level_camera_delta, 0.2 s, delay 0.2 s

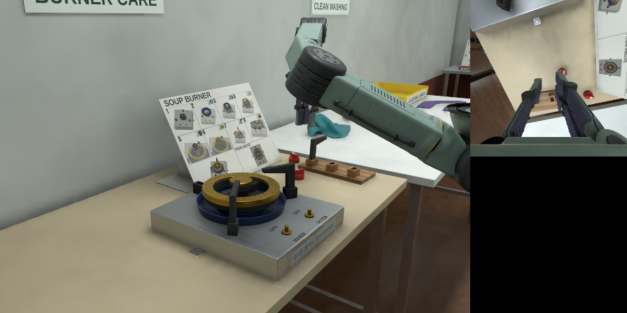R 204 274 1183, -3 100 -3, -60 1 80, 25. Base. Camera 479, 0 31 95, 100 1 0

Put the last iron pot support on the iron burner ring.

R539524605499485502500
